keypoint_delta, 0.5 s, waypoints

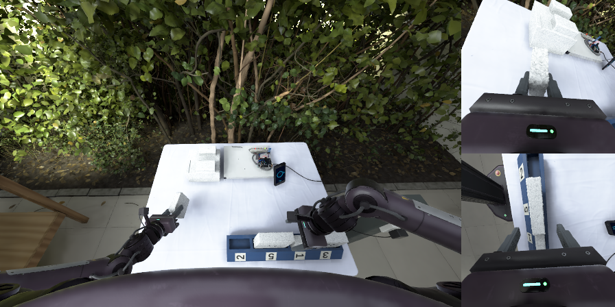R 211 621 141, -25 97 0, -1 0 100, 77. L -231 709 263, 27 54 80, 94 -32 -10, 32. Base. Camera 803, 0 78 62, 100 0 0

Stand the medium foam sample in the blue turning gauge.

R500492500 L625459478475532489508550446 B500500500
